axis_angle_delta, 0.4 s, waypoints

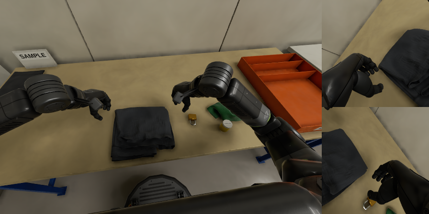R 390 -137 153, -7 -3 -100, 92 38 -8, 34, tips 15 22 125, 21 71 126, 4 71 126, -13 72 122, -28 73 110. L 398 173 152, -7 3 -100, -93 37 8, 35, tips 15 -22 125, 21 -71 125, 4 -72 125, -12 -72 122, -28 -74 109. Base. Head -8 52. Camera 81 -10 586, 58 -9 -81, -14 -99 0

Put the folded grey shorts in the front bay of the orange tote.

right position: 0.6 0.6 -0.2; rotation: -0.01 0.02 -1.00 1.5; gripper: 4.7; thumb: 0.0 -0.9 0.0; index: 0.0 0.9 0.0; middle: 0.0 0.9 0.0; ring: 0.0 0.9 0.0; little: 0.0 0.9 0.0
left position: 0.7 -0.3 -0.2; rotation: -0.01 0.01 1.00 0.5; gripper: 4.9; thumb: 0.0 1.0 0.0; index: 0.0 -1.0 0.0; middle: 0.0 -1.0 0.0; ring: 0.0 -1.0 0.0; little: 0.0 -0.9 0.0
base: 0.0 0.0 0.0
